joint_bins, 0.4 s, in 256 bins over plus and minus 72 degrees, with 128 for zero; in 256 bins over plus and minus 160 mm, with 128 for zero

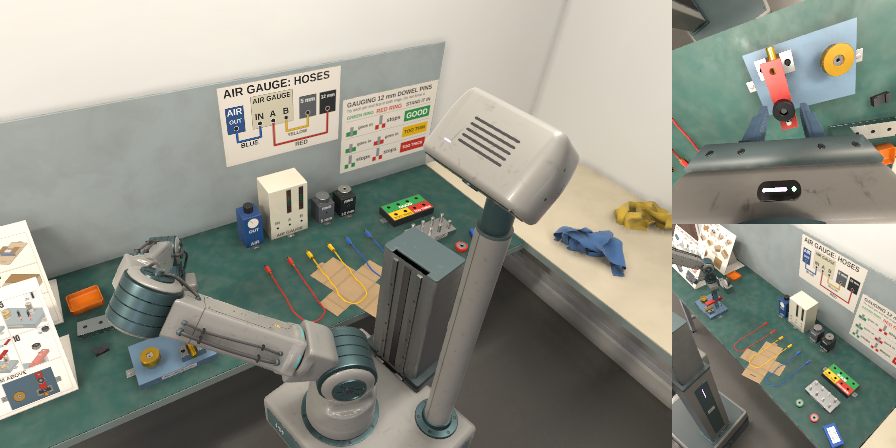R joints 32 56 -63 107 61 59 171, 182 -477 917, 0 0 -100, 92 -40 0, 45. Torso joints 561. Base. Camera 460 385 1908, -53 -56 -63, -74 67 3

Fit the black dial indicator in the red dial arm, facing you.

128 125 126 125 123 131 117 103 128 128 128 128
